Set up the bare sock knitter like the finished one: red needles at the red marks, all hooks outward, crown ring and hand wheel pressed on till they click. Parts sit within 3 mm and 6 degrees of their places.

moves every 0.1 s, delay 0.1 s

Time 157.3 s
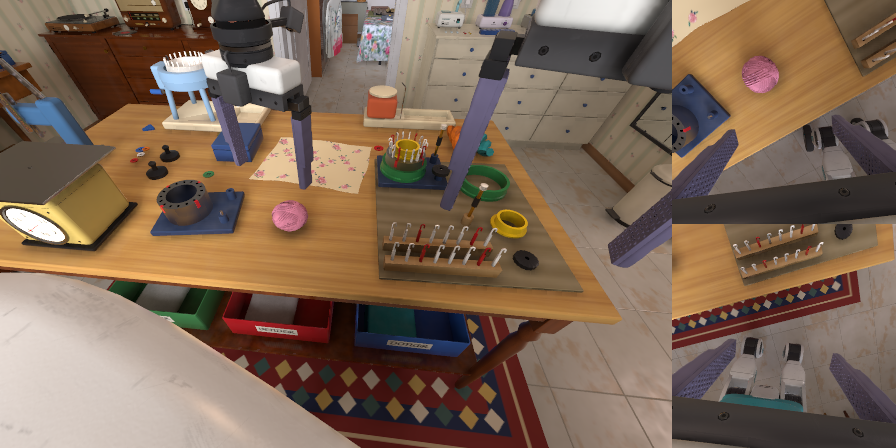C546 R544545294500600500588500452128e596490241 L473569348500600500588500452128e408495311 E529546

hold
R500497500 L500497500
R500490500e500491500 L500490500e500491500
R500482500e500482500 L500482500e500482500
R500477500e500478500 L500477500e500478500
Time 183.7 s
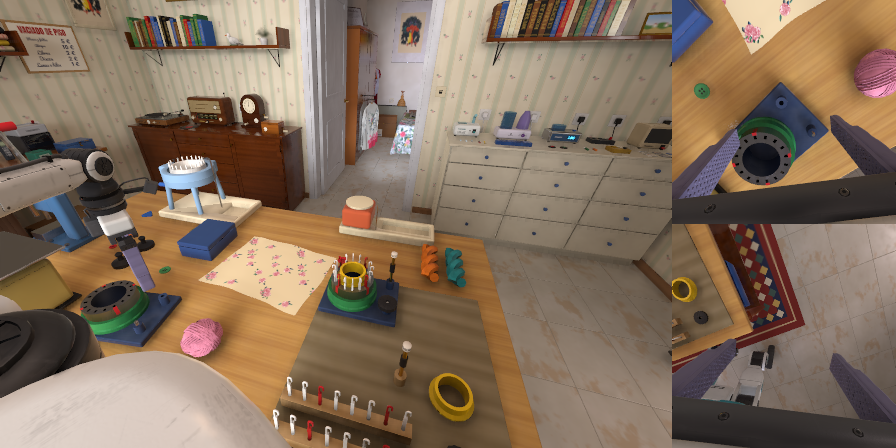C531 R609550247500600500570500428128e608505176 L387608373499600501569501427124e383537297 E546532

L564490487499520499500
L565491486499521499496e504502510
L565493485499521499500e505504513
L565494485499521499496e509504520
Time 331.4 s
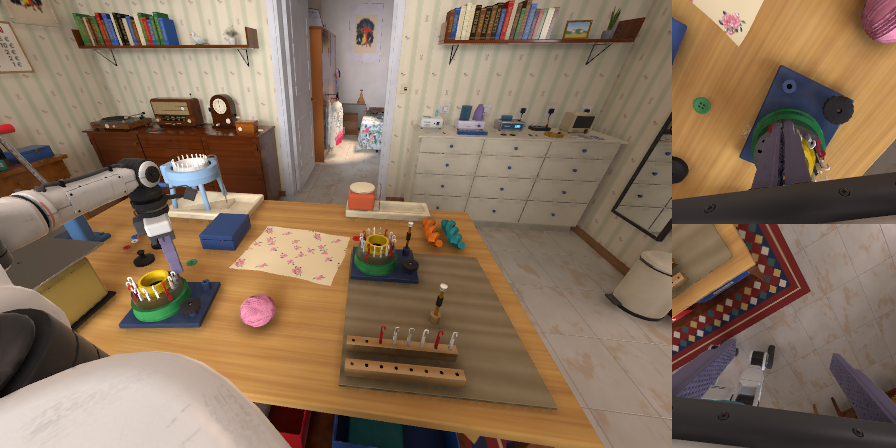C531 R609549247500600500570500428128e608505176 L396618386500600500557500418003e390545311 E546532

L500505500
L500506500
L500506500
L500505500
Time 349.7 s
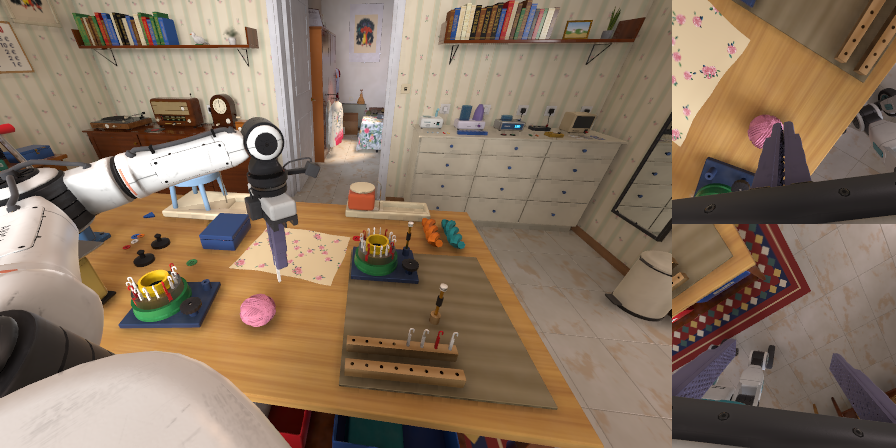C531 R609549247500600500570500428128e608505176 L467594365501600500557499418003e403540327 E546532

L438498521500480501500e482510479
L438499520500480501500e485511482
L439499520500480501500e488509484
L439499521501481501500e492505489
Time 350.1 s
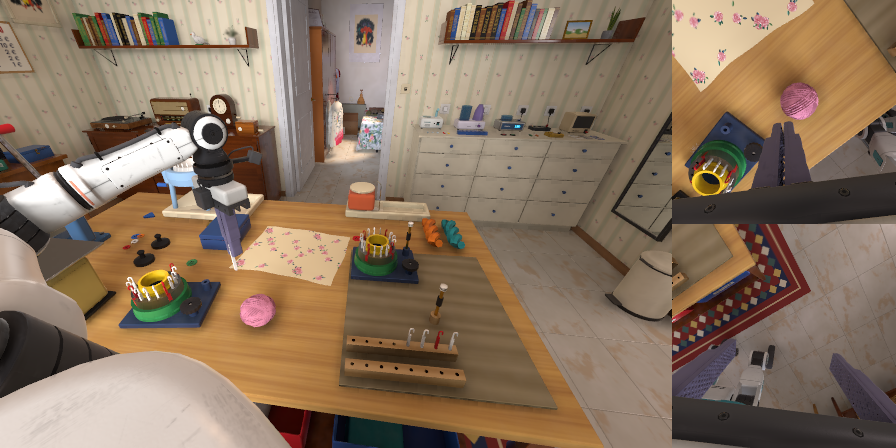C531 R609549247500600500570500428128e608505176 L440593374501600499579499439003e394545317 E546532

L439500522501481501500e495503493
L438502522501481501500e498500498
L439504521500481501500e501499501
L441509521501484502500
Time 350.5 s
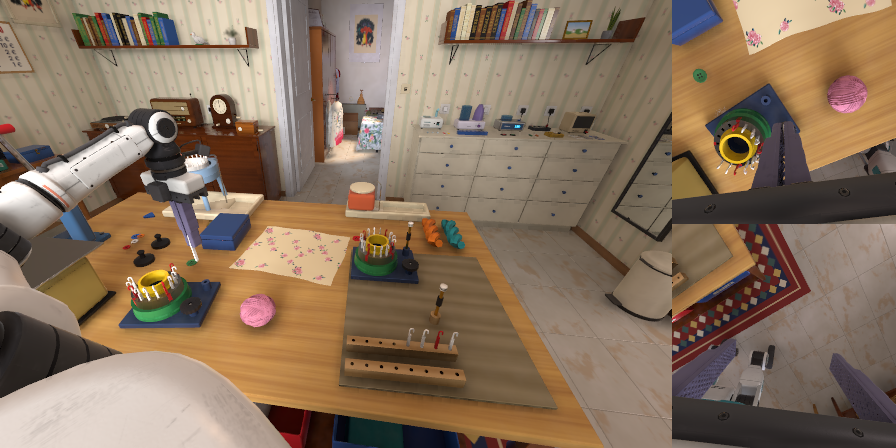C531 R609549247500600500570500428128e608505176 L413593383501600499593498464003e392546314 E546532

L446516520501489502500
L460526515501494501500
L476533510
L490529506
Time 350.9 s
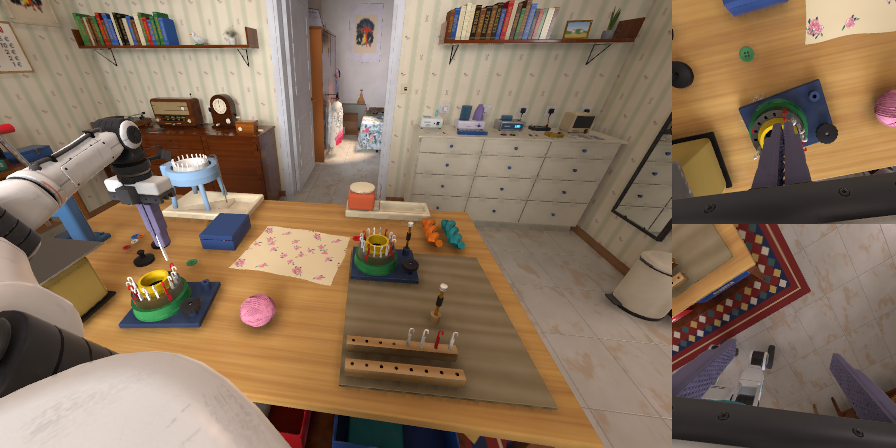C531 R609549247500600500570500428128e608505176 L390601390501600499598498482003e394545316 E546532

L498521503501500501500
L500511501
L500504500
hold
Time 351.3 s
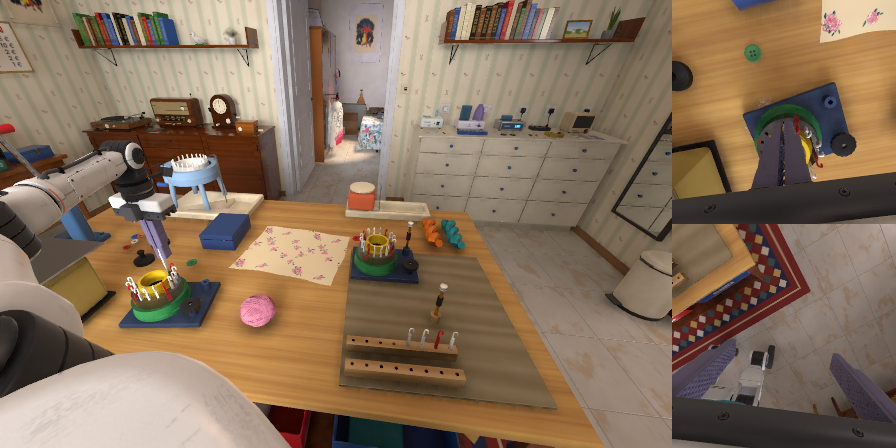C531 R609549247500600500570500428128e608505176 L387610391500600500598500482003e394545316 E546532

hold
hold
L501501500
L501502501
L500504500
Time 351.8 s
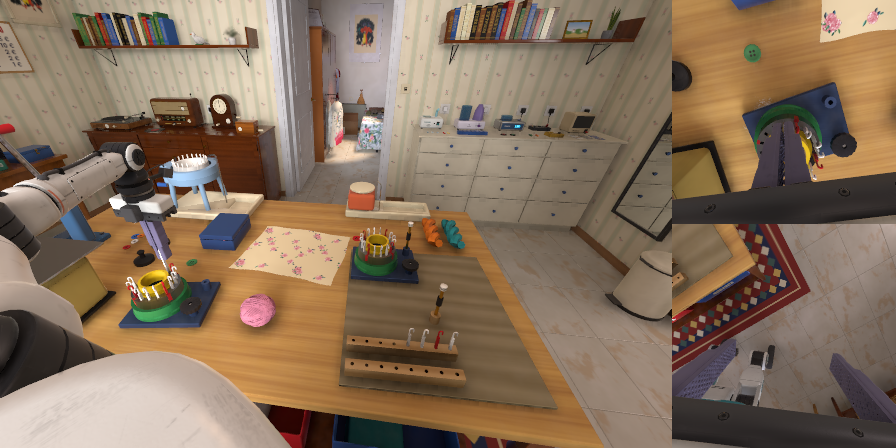C531 R609549247500600500570500428128e608505176 L387611391500600500598500482003e393545316 E546532

L500505500
L500505500
L500505500
L500506500
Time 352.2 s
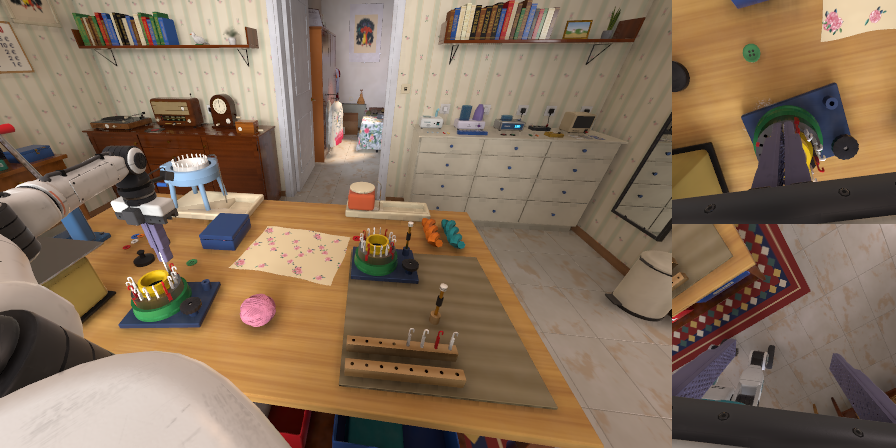C531 R609549247500600500570500428128e608505176 L387613391500600500598500482003e394545316 E546532

L500506500
L500505500
L500505500
L500506500
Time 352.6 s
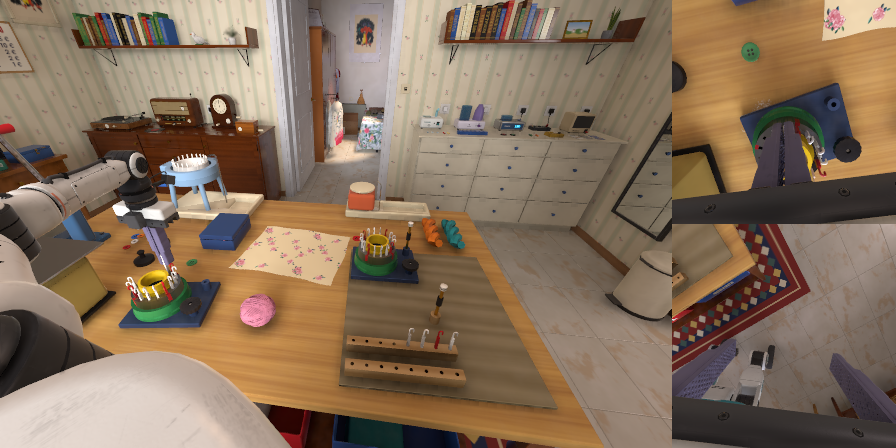C531 R609549247500600500570500428128e608505176 L387615391500600500598500482003e394545316 E546532

L500506500
L500505500
L500505500
L500506500
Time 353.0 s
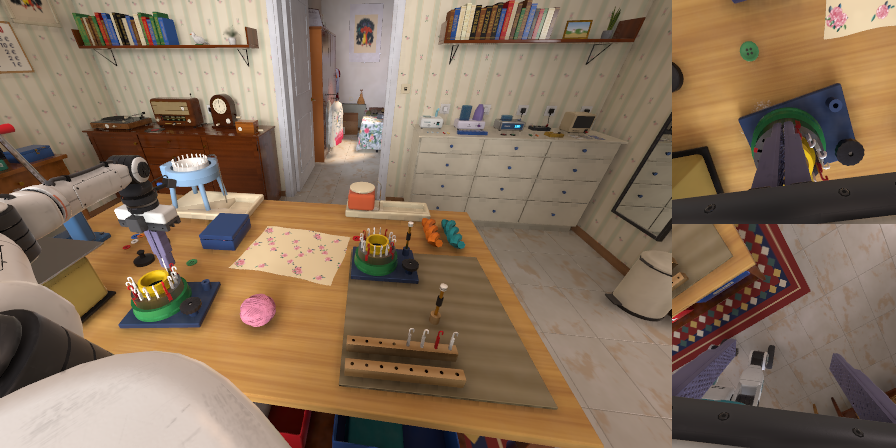C531 R609549247500600500570500428128e608505176 L387618391500600500598500482003e394545317 E546532

L500506500
L500505500
L500505500
L500506500
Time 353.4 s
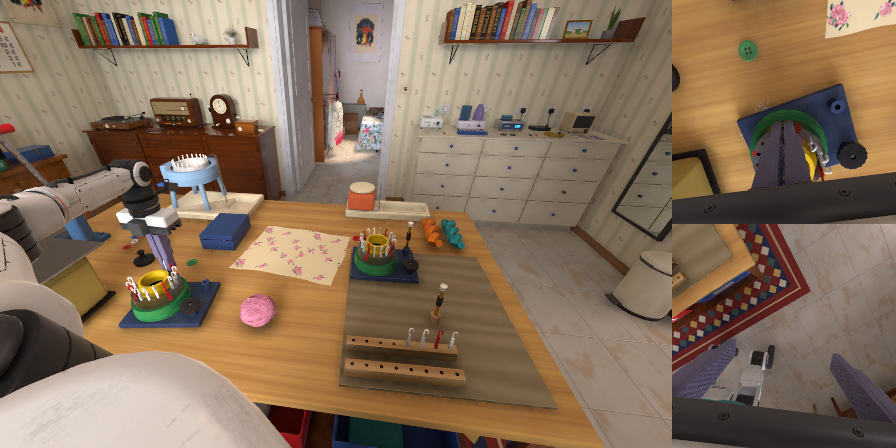C531 R609549247500600500570500428128e608505176 L387620391500600500598500482003e394545317 E546532

L500504500
hold
L500500500
hold
L500500500500500500510
L500500500500500500505
hold
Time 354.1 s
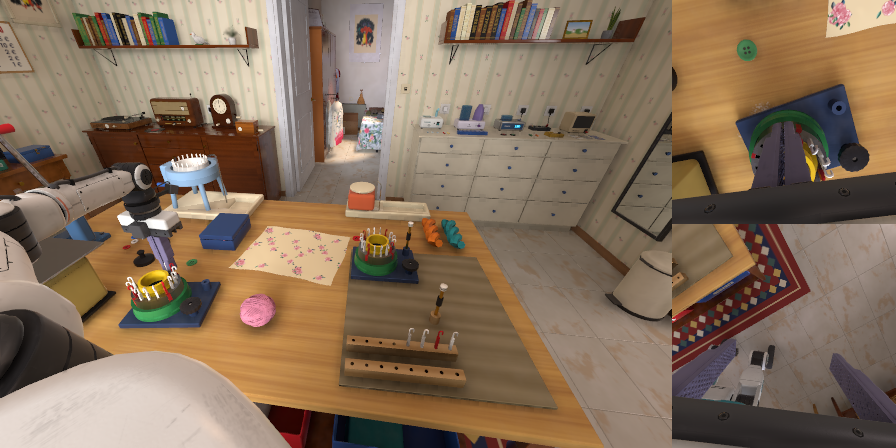C531 R609549247500600500570500428128e608505176 L387622391500600500598500482003e394545317 E546532

L500496500
L501489500
L500480500
L500474500e500502501
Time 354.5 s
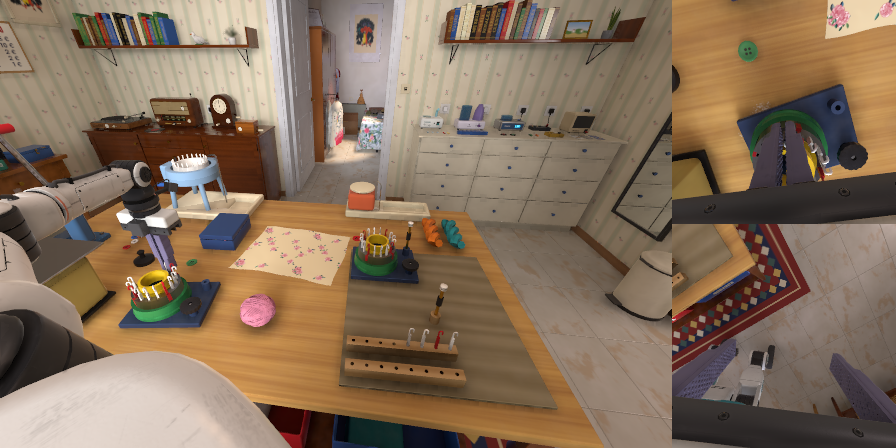C531 R609549247500600500570500428128e608505176 L387620391500600500598500482006e394545317 E546532

L507473497
L519476494500501500516
L534481489500504500500
L549485485499508500500
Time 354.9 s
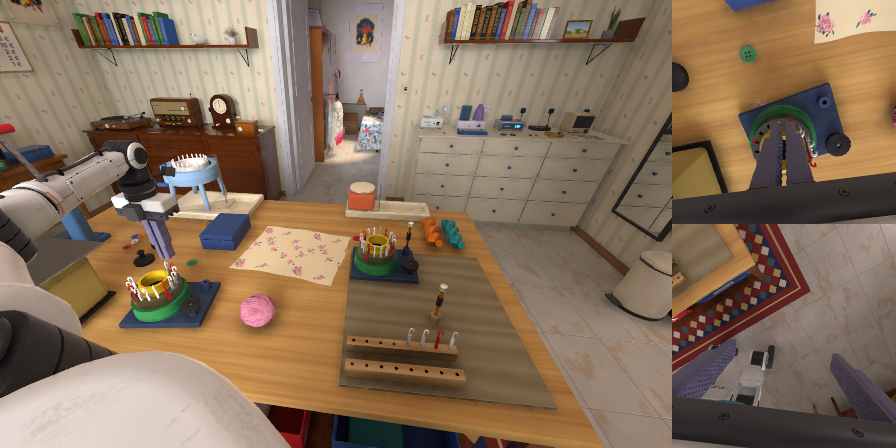C531 R609549247500600500570500428128e608505176 L391608390500600501598500482006e393546315 E546532

L558489482499513500500
L562492480499517500500e500504499
L564495479499519499500
L565496480499521499500
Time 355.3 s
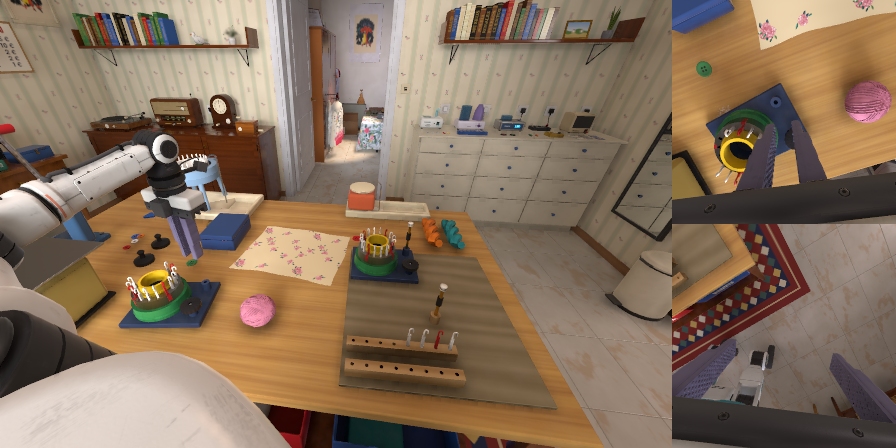C531 R609549247500600500570500428128e608505176 L415603383499600500593501464022e391547312 E546532

L565498479499521499500
L565499479499521499500
L565499479499521499500
L565500479499521499500
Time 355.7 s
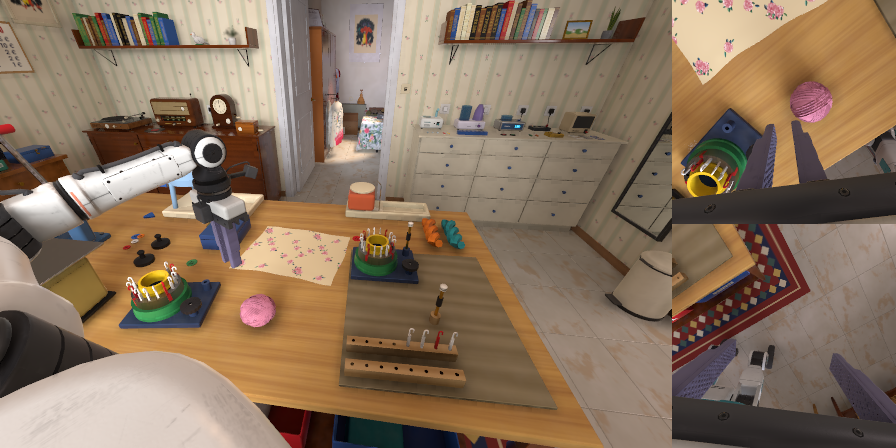C531 R609549247500600500570500428128e608505176 L443601374499600501578501437022e394545318 E546532

L565500480499521499500
L565501480499521499500
L564501479500521499500
L564502480500520499500e539487526
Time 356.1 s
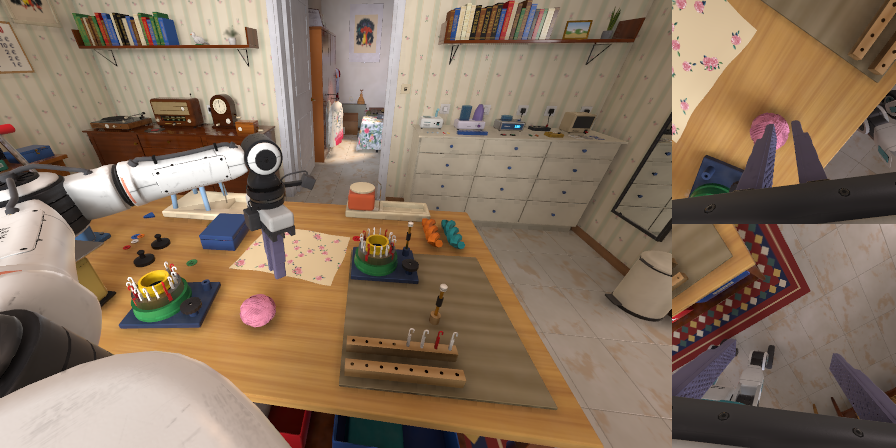C531 R609549247500600500570500428128e608505176 L471601365499600500554501416022e406540329 E546532

L564502480499520499500e545486526
L563503480500520499500e549486523
L563506479500521499500
L563507480500521499500
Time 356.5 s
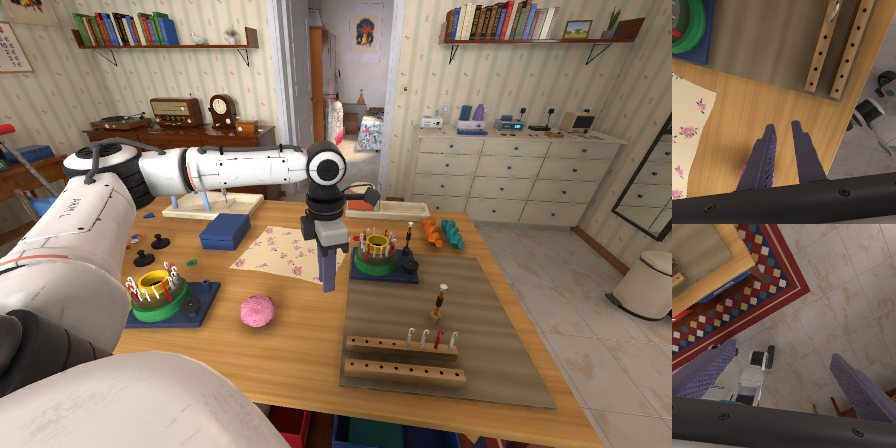C531 R609549247500600500570500428128e608505176 L499603356499600500526500403022e426534341 E546532

L563509481499519499500
L562512481500516499500e560497506
L556517482500512499500
L548521485500507499500
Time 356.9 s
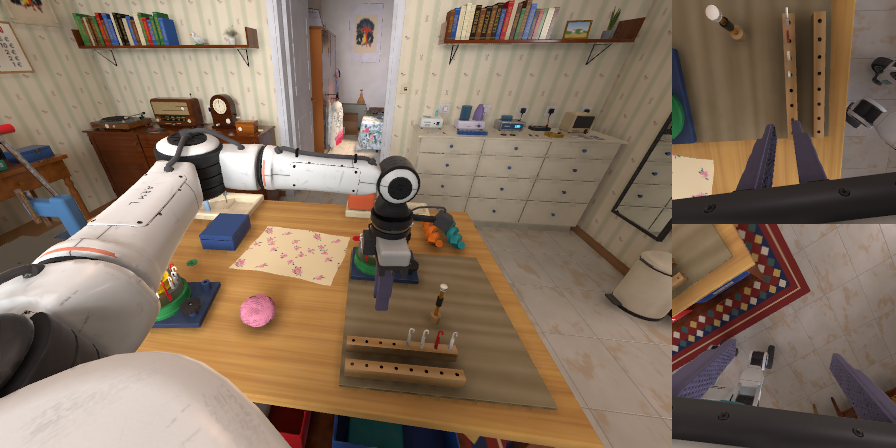C531 R609549247500600500570500428128e608505176 L527606347499600500497500400022e452531346 E546532

L533523490500503499500
L517521496
L506514500
L502506501
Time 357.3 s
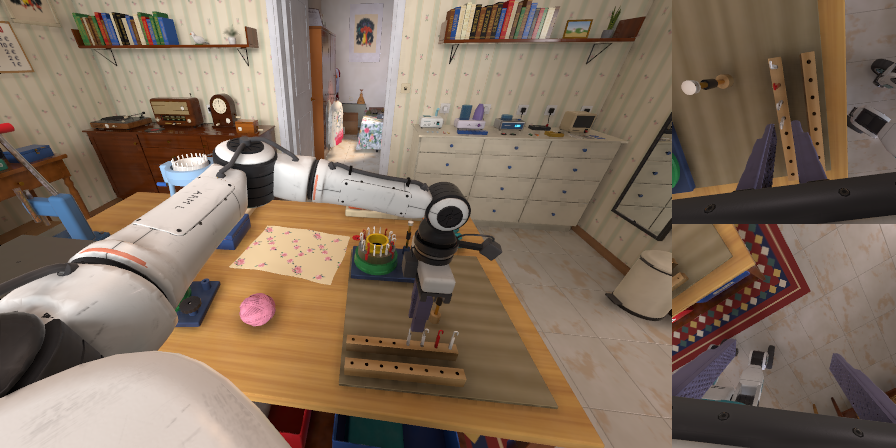C531 R609548248500600500570500428128e607505176 L542615342499600500490500401022e468535345 E546532

hold
hold
L499500500
hold
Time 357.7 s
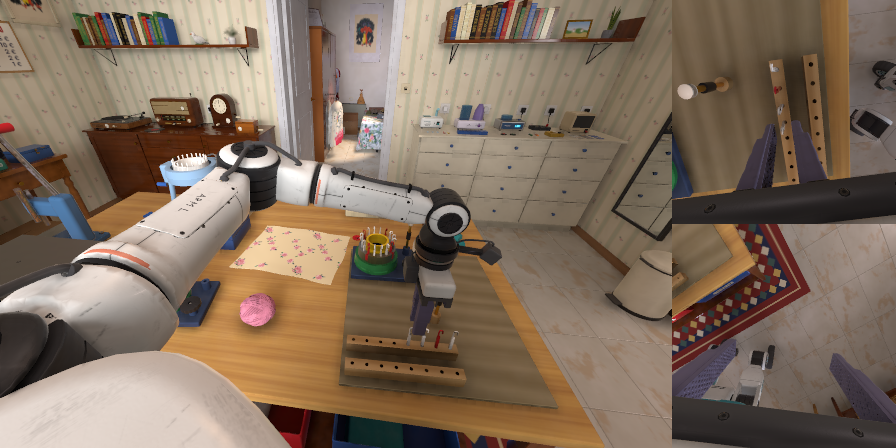C531 R609548247500600500570500428128e608505176 L542617342500600500490500400022e469536345 E546532

L500502500
L500512500
L500522500
L500525500
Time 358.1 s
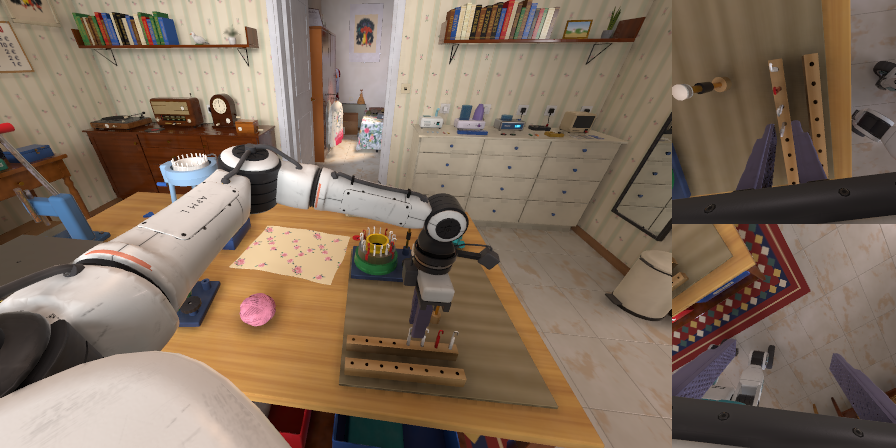C531 R609548247500600500570500428128e608505176 L542620342500600500490500400022e469537345 E546532

L500522500e503507500
L500512500
hold
hold
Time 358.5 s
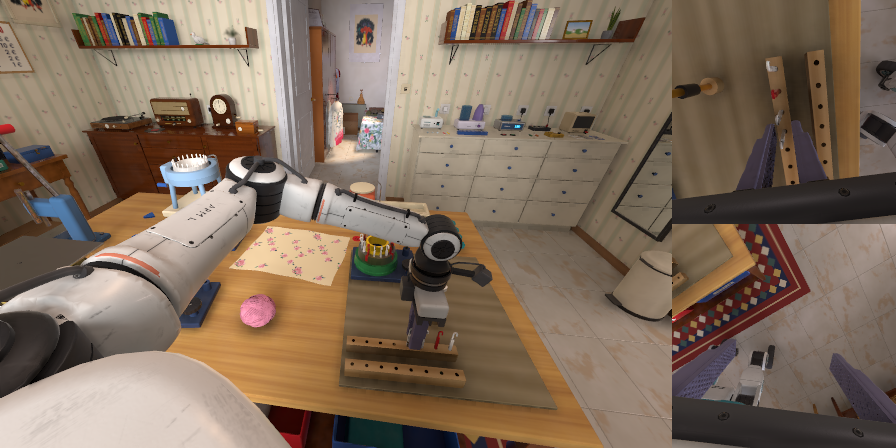C531 R609549247500600500570500428128e608505176 L542629342500600500490500400022e470541345 E546532

L500500500500500500478
hold
hold
hold
hold
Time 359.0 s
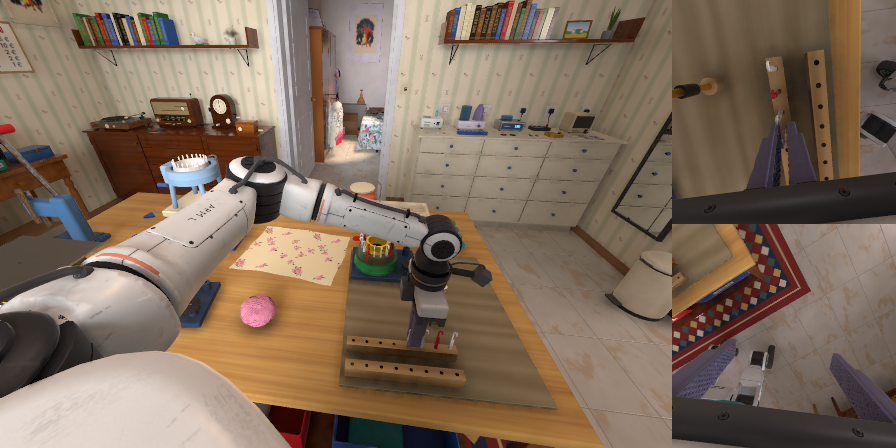C531 R609549247500600500570500428128e608505176 L542629342500600500490500400003e470541345 E546532

hold
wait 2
L500490500
L499479500
L497468501
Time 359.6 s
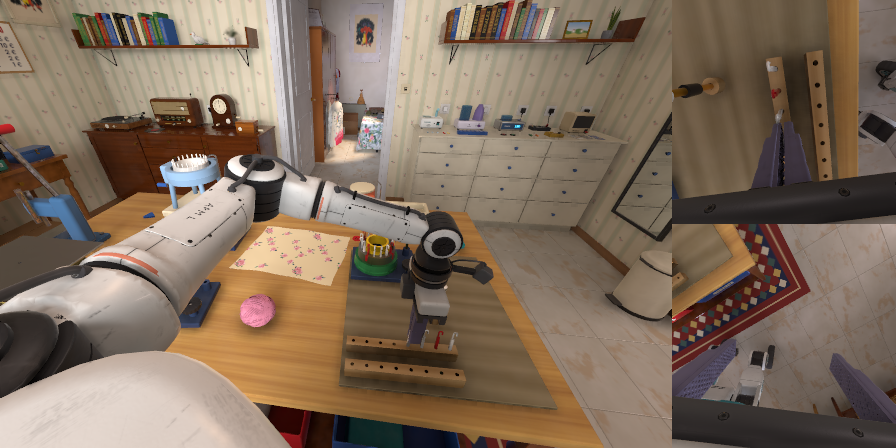C531 R609549247500600500570500428128e608505176 L542626342500600500490500400003e470540345 E546532

L492462502500499500500
L480462506500497500500
L466466510500493500500e464484502
L454471515500487500500e454487500
